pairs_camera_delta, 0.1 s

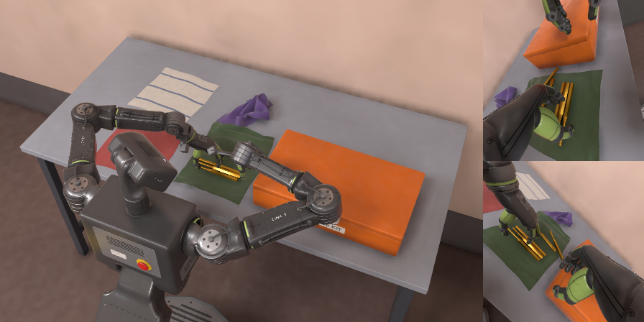R 12 33 1860, -1 67 75, 21 -73 65, 36, tips 15 21 124, 21 73 125, 4 72 126, -12 73 121, -27 75 109. L -129 15 2005, -5 73 68, -98 10 -18, 57, tips 15 -21 125, 21 -92 126, 4 -93 125, -12 -95 122, -28 -78 109. Base. Camera 1562, -2 -67 -74

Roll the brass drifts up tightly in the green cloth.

R: position x=-17 y=+0 z=+14 rotation rx=+0.1 ry=+0.0 rz=+0.0 grip=-1 thumb thumb_x=+0 thumb_y=+0 thumb_z=+0 middle middle_x=+0 middle_y=+0 middle_z=+0 ring ring_x=+0 ring_y=+1 ring_z=+0 little little_x=+0 little_y=-1 little_z=+0 | L: position x=-19 y=+2 z=+1 rotation rx=+0.3 ry=-5.1 rz=-6.9 grip=-9 thumb thumb_x=+0 thumb_y=+0 thumb_z=+0 index index_x=+0 index_y=+9 index_z=+0 middle middle_x=+0 middle_y=+12 middle_z=+0 ring ring_x=+0 ring_y=+12 ring_z=+0 little little_x=+0 little_y=+3 little_z=+0 | base forward=+0 left=+0 turn_left=+0.0
